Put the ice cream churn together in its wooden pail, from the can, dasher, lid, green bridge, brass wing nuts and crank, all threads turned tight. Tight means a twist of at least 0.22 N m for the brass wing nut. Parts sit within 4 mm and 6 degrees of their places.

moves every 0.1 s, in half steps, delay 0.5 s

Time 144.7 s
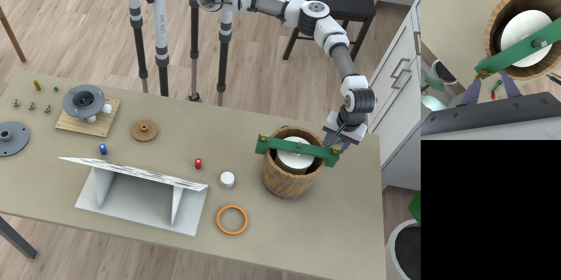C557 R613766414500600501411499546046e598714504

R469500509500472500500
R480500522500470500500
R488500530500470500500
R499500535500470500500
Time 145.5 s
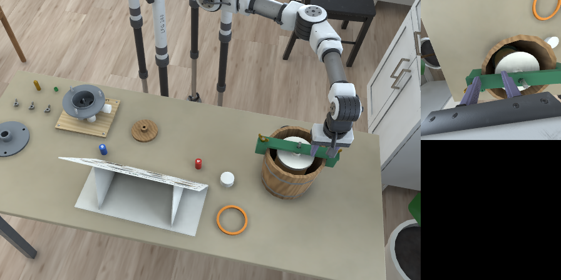C557 R603766409500600500400500504046e595713498

R535500490500468500500
R535502476500468500500
R530502464500470500500
R521502458500470498500
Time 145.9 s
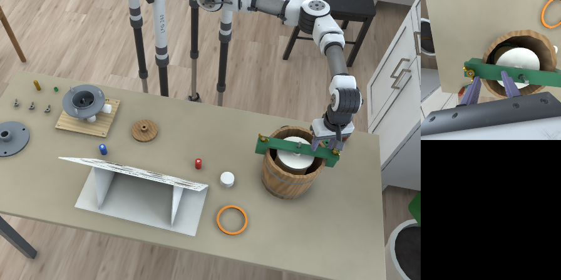C557 R605766415500600500402500482046e598713505

R512500453500470498500
R501500457500470500500
R491500463498472500500
R480500474498472500500
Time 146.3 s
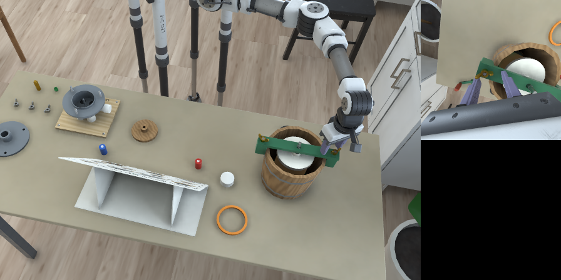C557 R611766412499600500408499460046e597713502

R473500483500470500500
R468500496500470500500
R467500508500470500500
R474500522500470500500
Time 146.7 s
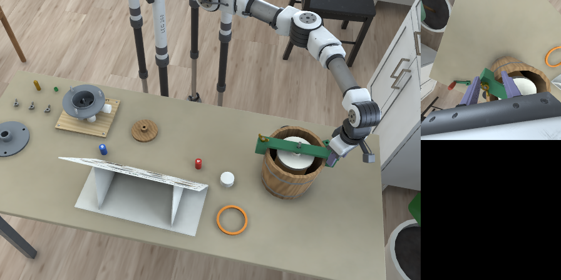C557 R613766403499600501419500441046e589713491

R481500528500470500500
R495500530500470500500
R507500529500470500500
R521500524500470500500e515504522
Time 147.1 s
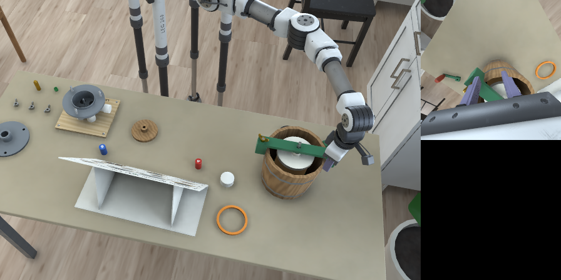C557 R608766401500600501434500425047e587713488

R530500520500470500500e511506515
R541500510500468500500
R547500502502468500500
R548500489502470500500
